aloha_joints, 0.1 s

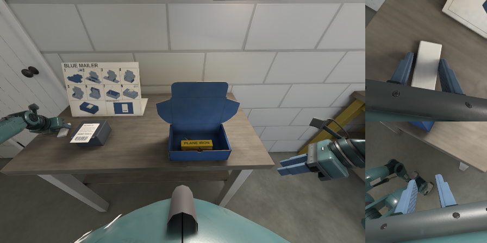R joints 56 106 -69 132 114 -53 -25, 304 -312 979, 19 49 -85, 69 -68 -24, 33. L joints 62 58 -76 39 93 -36 -4, 592 638 856, 57 18 -80, 32 -95 2, 45. Torso joints 417. Base. Head 0 43. Camera 111 -1 1350, 73 0 -68, 0 -100 0
[1.088, 1.010, -1.329, 0.674, 1.615, -0.625, -0.070, 0.41, 0.971, 1.843, -1.205, 2.303, 1.981, -0.918, -0.437, 0.30, 0.417, 0.000, 0.000, 0.000, -0.001, 0.750]

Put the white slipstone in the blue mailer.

[1.086, 1.001, -1.325, 0.661, 1.623, -0.624, -0.082, 0.41, 0.971, 1.840, -1.203, 2.302, 1.980, -0.920, -0.433, 0.30, 0.417, 0.000, 0.000, 0.000, 0.000, 0.750]
